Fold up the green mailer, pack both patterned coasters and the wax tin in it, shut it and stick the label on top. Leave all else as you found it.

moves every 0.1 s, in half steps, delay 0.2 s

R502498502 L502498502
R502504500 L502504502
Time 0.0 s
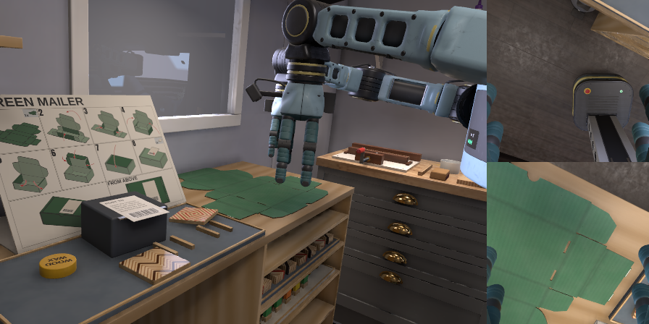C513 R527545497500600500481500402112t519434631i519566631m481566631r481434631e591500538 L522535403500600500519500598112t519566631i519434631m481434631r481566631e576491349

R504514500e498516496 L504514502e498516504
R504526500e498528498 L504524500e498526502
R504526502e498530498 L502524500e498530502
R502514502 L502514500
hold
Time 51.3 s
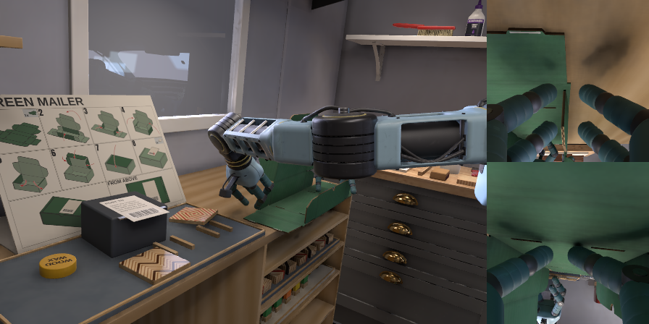C513 R567577530445559441579513440011t519481631i519508630m481589617r481413618e672533555 L512574480534579552416500555014t518516631i519485631m481485631r481515631e536522390

Ri500499502m500503498r500497498 L516506529500490500500t500481490i500529483m500529483r500471483
Ri500498502r500496497 L515506527500490500500t500504502i500494503m500495503r500506503
Ri500498502r500495496 L515506527500490500500m500493504r500508504
Rm500497502 L515508527500488498500t500507503i500490504m500492504r500510504
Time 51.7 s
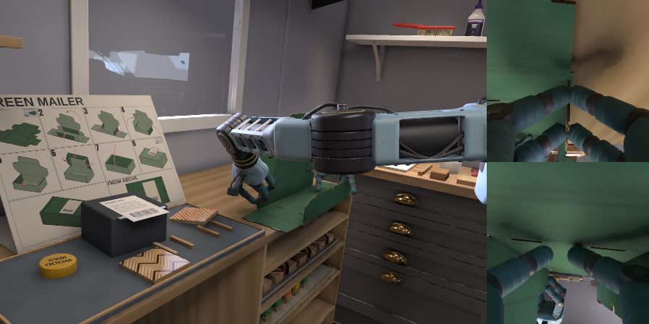C513 R567578530444559442578513438010t519481631i519506630m481592615r481408615e672533555 L515575485530579553413500550000t518507628i519496627m481493628r481506628e536521391

Ri500502503r500499499 L511510523500480498500t500504501i500494502r500507503
L509508516500468500500m500499501r500504502
L510506507500454500500t500499500m500501499r500502501
L514502501500442500500r500498499
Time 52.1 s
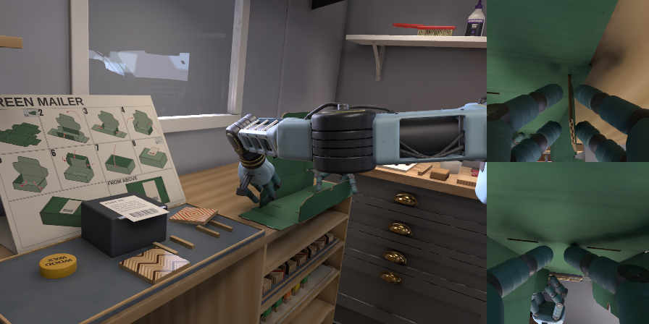C513 R567578530444559442577512438008t519481631i519505630m481591616r481404611e672533555 L518575489527579556410500544010t518513631i519488631m481486632r481515632e536521392

L518502499500432500500m500501499r500497498
L522502499500428498500t501499500
L526502501500426498500r500498499
L526502503500424498500
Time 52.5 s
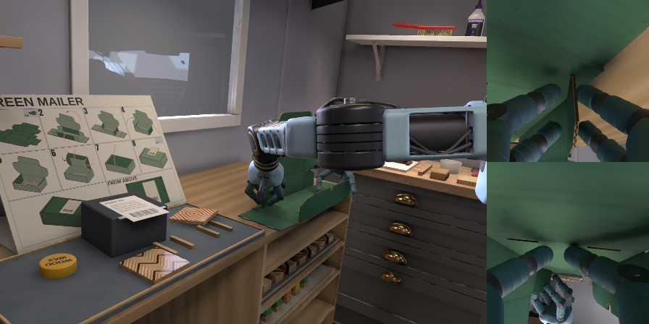C513 R567578530444559442578512438008t519481631i519505630m481589617r481404611e672533555 L520576489507579561401499513010t518513631i519487631m481487631r481515632e536518384

L526502507500424498500
L523500511502426498500
L513500511502448500500
hold
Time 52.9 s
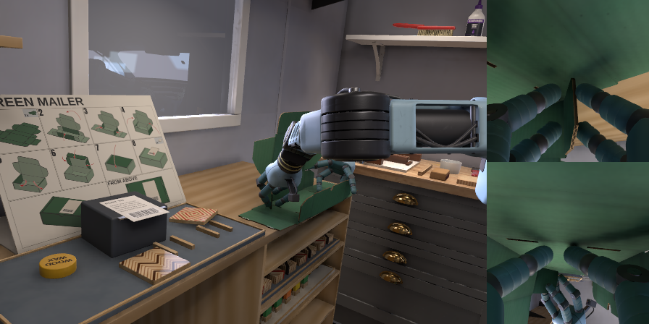C513 R567578530444559442578512438008t519481631i519505630m481589617r481404611e672533555 L525576489478579557407500464011t519514631i519487631m481487631r481514631e536515384

Lt499498500
hold
hold
R498528502 L500502500492520496500t500505500i500494500m500494500r500505500
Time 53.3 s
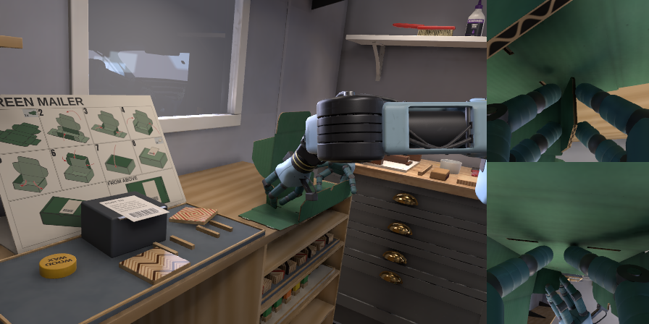C513 R567578530444559442578512438008t519481631i519505630m481589617r481404611e672532555 L526575489468579553414500449010t519513631i519487631m481487631r481514631e536516386

R502528500 L504502496484542493500t500520499i500482500m500482500r500517500e500478492
L506500494480560493500t500523499r500517500
L508498492478568493500t500520498
L510496491478574495500t500506499
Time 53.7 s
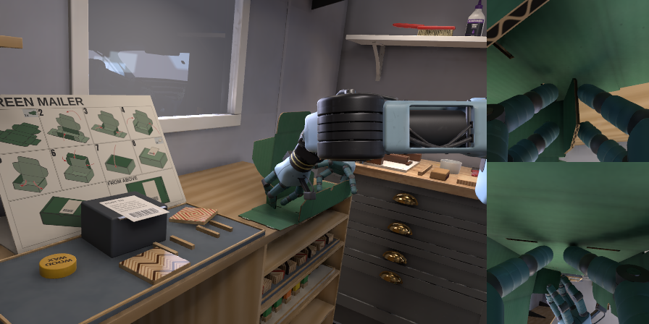C513 R568578530444559442577512438007t519481631i519503630m481589617r481404611e673533555 L527575488477582552408499462030t518524631i519478631m481478631r481522631e536514385

Ri500509502m500502499r500507506 L509494489476578497500t500498500
Ri500510502m500503498r500511509 L512496491474582499500t500495501
Rm500504497r500513511 L514496497472586503500t500496501
Ri500513504m500501499r500512510 L521496513473586511500
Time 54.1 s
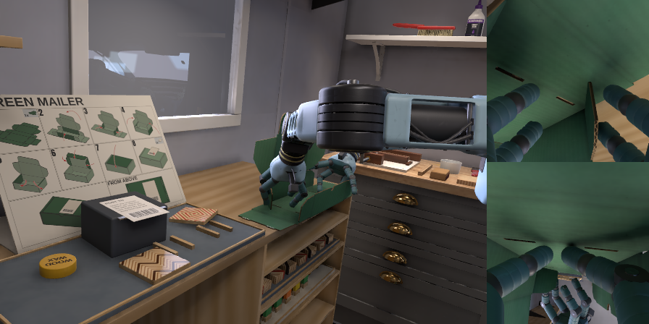C513 R568578530444559442577513438007t519481631i519503629m481590616r481405612e673533555 L529574486501589545400499505049t518534630i519469631m481469631r481532631e536512387

Ri500515505m500498501r500510508 L526498529475580521500
Ri500513504m500496503 L529502549480556539500r500498500
L527506563489532557500e508464582
L516514569506510572500r500498500e510468566
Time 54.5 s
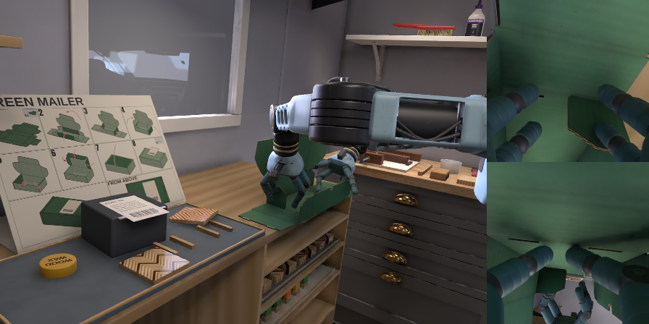C513 R567578530443558442577513437010t519481631i519506629m481591616r481409616e673533555 L533574487512596527414496552046t518531631i519469631m481469631r481533631e536510399

L504518568520498575500e511474555
L499514548521496555500e508488536
L499506522511498525500e503496512
L501494488493502482500
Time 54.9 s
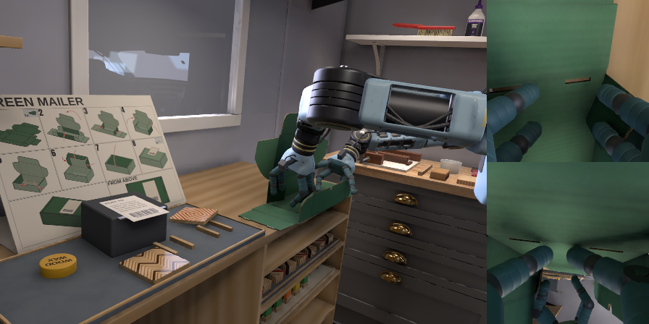C513 R567578530443558442577513437010t519481631i519507629m481589617r481409616e673533555 L534576497480594528425467557046t518531631i519469631m481469631r481530631e537506408

L500488460481504449500r500504501
L489488439488508431500r500504501
L470492427502510428500r500504500
L443498415521510435500
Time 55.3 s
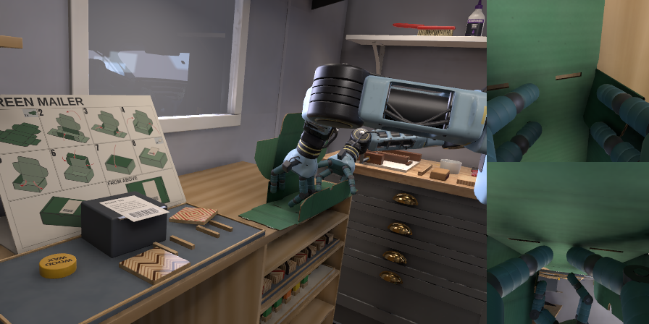C513 R567578530443558442577513437010t519481631i519507629m481589617r481409616e673533555 L534576496480594528425467557046t518531631i519469631m481469631r481529631e537506408

L429502408529508444500r500502500
L441502401530504456500r500499500
L471498399524502469500r500499500
L525494403515500481500
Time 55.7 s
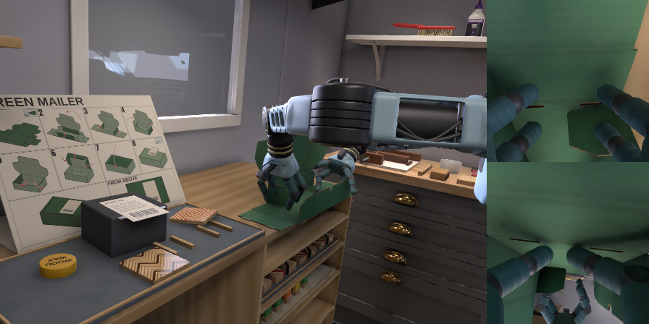C513 R567578530443558442577513437010t519481631i519507629m481589617r481409616e673533555 L528575483520592534421494561046t518531631i519469631m481469631r481532631e536513391

L567490410507500488500
L567494440
L541496472
hold
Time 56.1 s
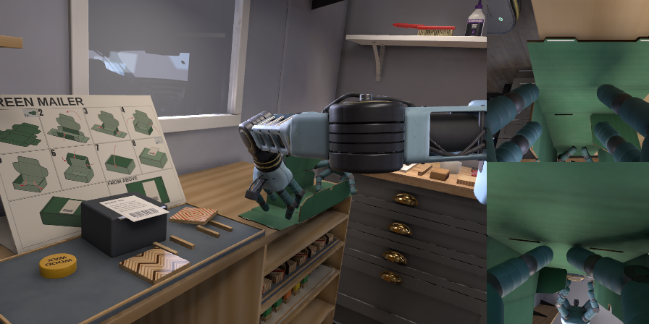C513 R567578530443558442577513437010t519481631i519507629m481589617r481409616e673533555 L528574465533583544421499561046t518531631i519469631m481469631r481532631e540516372

hold
hold
hold
hold
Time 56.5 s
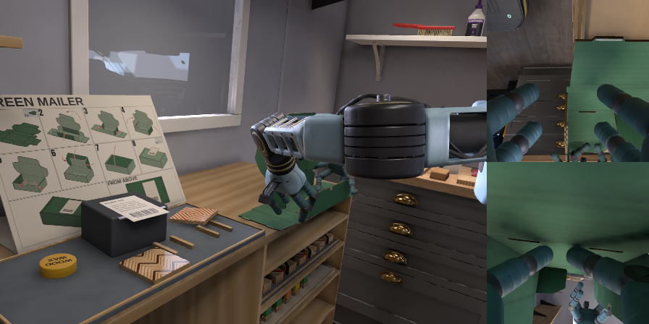C513 R567578530443558442577513437010t519481631i519507629m481589617r481409616e673533555 L533573461534583544421500561046t518531631i519469631m481469631r481532631e541516367

L502500502
L504498502
hold
hold
hold
